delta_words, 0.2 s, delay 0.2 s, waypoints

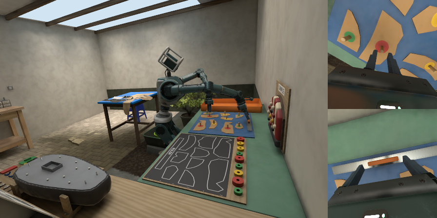R 677 491 1369, 36 92 -16, -40 -1 -92, 110. L 415 488 1626, -1 100 0, 8 0 -100, 29. Base. Camera 559, -3 25 97, 100 10 0

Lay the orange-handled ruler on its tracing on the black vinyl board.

R right 2 down 2 near 2 tipaway 0 L down 3 tipaway 0 B500500500
